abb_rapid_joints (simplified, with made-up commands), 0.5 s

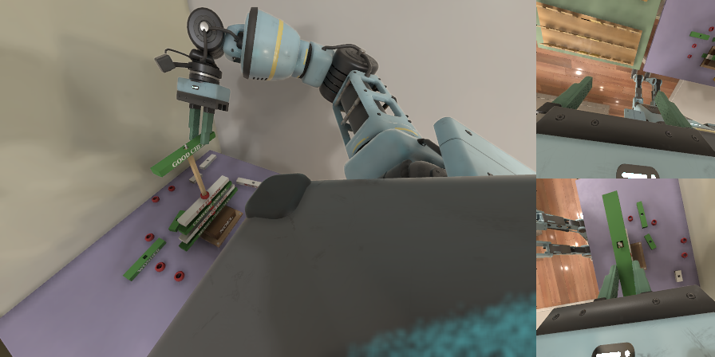R joints 139 69 -97 99 -56 88 -58, 473 -332 316, 0 47 -88, 100 0 0, 24. L joints 23 140 34 89 143 -108 26, 372 344 548, 0 0 -100, 0 -100 0, 110. Torso joints 404. Base. Head -63 45. Camera 152 -72 552, 32 -63 -71, -89 -46 0
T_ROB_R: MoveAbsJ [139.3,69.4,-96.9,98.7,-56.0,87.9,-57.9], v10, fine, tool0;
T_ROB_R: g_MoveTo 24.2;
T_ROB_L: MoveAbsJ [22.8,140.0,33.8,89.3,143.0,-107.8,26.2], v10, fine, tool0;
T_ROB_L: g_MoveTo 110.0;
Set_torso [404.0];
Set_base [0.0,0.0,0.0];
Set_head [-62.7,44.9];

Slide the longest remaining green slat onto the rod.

T_ROB_R: MoveAbsJ [136.5,71.0,-103.0,102.0,-59.1,80.2,-60.7], v150, fine, tool0;
T_ROB_R: g_MoveTo 12.1;
T_ROB_L: MoveAbsJ [23.0,140.1,34.0,88.9,143.1,-108.2,26.1], v10, fine, tool0;
Set_torso [401.9];
